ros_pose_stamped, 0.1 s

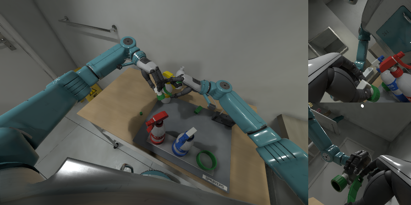R 475 17 1063, -11 84 -53, 11 54 83, 46, tips 15 6 124, 15 89 125, 6 45 63. L 447 65 1088, -33 -46 -82, 46 69 -57, 14, tips 17 -29 124, 21 -61 124, 5 -55 125. Base. Camera 129 15 1397, 61 12 -78, 20 -98 0
right_pose: {position: {x: 0.4747, y: 0.0166, z: 1.0629}, orientation: {x: -0.023, y: -0.875, z: -0.477, w: 0.074}}
right_gripper: {position: 0.0456}
right_thumb: {thumb_x: 0.0154, thumb_y: 0.0062, thumb_z: 0.1239}
right_index: {index_x: 0.0148, index_y: 0.0888, index_z: 0.1253}
right_middle: {middle_x: 0.0062, middle_y: 0.0448, middle_z: 0.0626}
left_pose: {position: {x: 0.4469, y: 0.0649, z: 1.0878}, orientation: {x: -0.279, y: -0.913, z: 0.282, w: 0.094}}
left_gripper: {position: 0.0138}
left_thumb: {thumb_x: 0.0169, thumb_y: -0.0290, thumb_z: 0.1242}
left_index: {index_x: 0.0213, index_y: -0.0610, index_z: 0.1243}
left_middle: {middle_x: 0.0048, middle_y: -0.0546, middle_z: 0.1251}
base: {forward: 0.0000, left: 0.0000, turn_left: 0.000}

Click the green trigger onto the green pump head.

right_pose: {position: {x: 0.4780, y: 0.0153, z: 1.0619}, orientation: {x: -0.023, y: -0.876, z: -0.477, w: 0.075}}
right_gripper: {position: 0.0307}
right_thumb: {thumb_x: 0.0160, thumb_y: 0.0188, thumb_z: 0.1235}
right_index: {index_x: 0.0158, index_y: 0.0772, index_z: 0.1254}
right_middle: {middle_x: 0.0061, middle_y: 0.0448, middle_z: 0.0626}
left_pose: {position: {x: 0.4469, y: 0.0645, z: 1.0879}, orientation: {x: -0.280, y: -0.913, z: 0.282, w: 0.094}}
left_gripper: {position: 0.0000}
left_thumb: {thumb_x: 0.0117, thumb_y: -0.0392, thumb_z: 0.1212}
left_index: {index_x: 0.0213, index_y: -0.0583, index_z: 0.1235}
left_middle: {middle_x: 0.0048, middle_y: -0.0487, middle_z: 0.1226}
